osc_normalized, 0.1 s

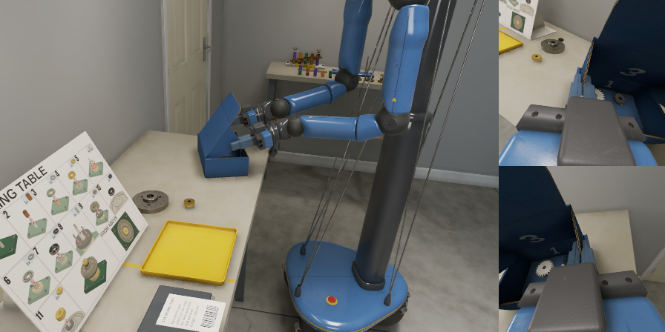R 558 -80 117, 96 11 -25, 10 -99 -4, 6. L 525 122 116, 94 20 -27, 22 -97 4, 6. Base. Camera 590 1351 666, -9 -89 -45, -100 7 6

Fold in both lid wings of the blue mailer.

[-0.006, 0.003, -0.019, 0.011, -0.050, 0.002, 1.00, -0.007, -0.001, -0.019, 0.012, -0.050, 0.000, 0.99, 0.000, 0.000, 0.000]
